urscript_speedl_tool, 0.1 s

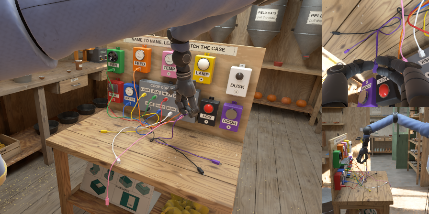R 153 378 880, 24 97 10, -40 0 91, 4, tips 0 -15 159, 15 10 159, -15 14 160. Base. Camera 542, 3 37 93, 100 -8 0

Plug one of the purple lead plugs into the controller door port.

speedl(in_tool([0.073, 0.188, -0.038, -0.33, 0.00, -1.21]), a=5)
rq_move(255)
set_thumb([0.000, 0.000, 0.000])
set_index([0.000, 0.000, 0.000])
set_middle([0.000, 0.000, 0.000])
set_base([0.000, 0.000, 0.00])
